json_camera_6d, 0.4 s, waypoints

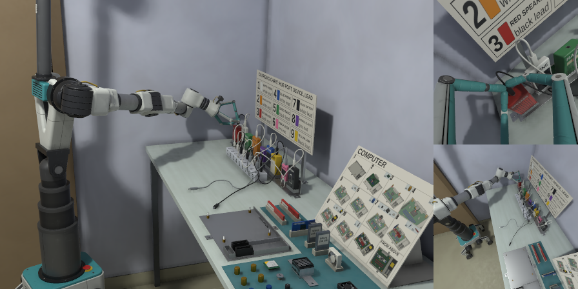R 127 -110 2537, 86 41 30, -36 91 -20, 5, tips 0 -6 167, 13 -2 168, -7 1 165. Base. Camera 796, 1 -95 -31
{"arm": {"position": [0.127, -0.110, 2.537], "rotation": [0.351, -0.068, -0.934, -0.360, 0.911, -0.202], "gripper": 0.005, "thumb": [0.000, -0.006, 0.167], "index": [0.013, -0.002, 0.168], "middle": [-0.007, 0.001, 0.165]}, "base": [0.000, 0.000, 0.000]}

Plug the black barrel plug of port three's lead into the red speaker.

{"arm": {"position": [0.126, -0.096, 2.541], "rotation": [0.353, -0.067, -0.933, -0.364, 0.909, -0.203], "gripper": 0.000, "thumb": [0.000, 0.000, 0.164], "index": [0.001, 0.000, 0.164], "middle": [-0.003, 0.002, 0.164]}, "base": [0.000, 0.000, 0.000]}
